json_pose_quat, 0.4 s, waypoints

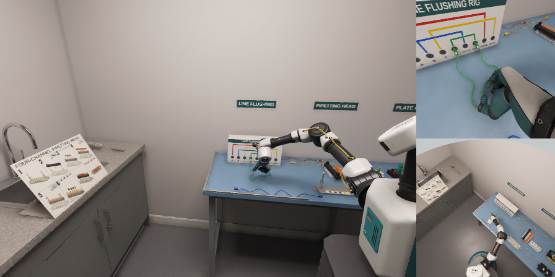R 419 -680 64, 48 -22 -85, -66 -73 -18, 9, tips 18 29 106, 18 64 108, 7 43 74, -10 40 66, -22 39 59. Base. Camera 475 598 746, 19 -92 -34, -98 -20 0
{"arm": {"position": [0.419, -0.680, 0.064], "rotation": [0.012, 0.889, -0.367, 0.275], "gripper": 0.009, "thumb": [0.018, 0.029, 0.106], "index": [0.018, 0.064, 0.108], "middle": [0.007, 0.043, 0.074], "ring": [-0.010, 0.040, 0.066], "little": [-0.022, 0.039, 0.059]}, "base": [0.000, 0.000, 0.000]}

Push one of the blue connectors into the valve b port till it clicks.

{"arm": {"position": [0.477, -0.595, 0.053], "rotation": [-0.030, 0.954, -0.155, 0.254], "ring": [-0.010, 0.040, 0.065], "little": [-0.021, 0.039, 0.059]}}
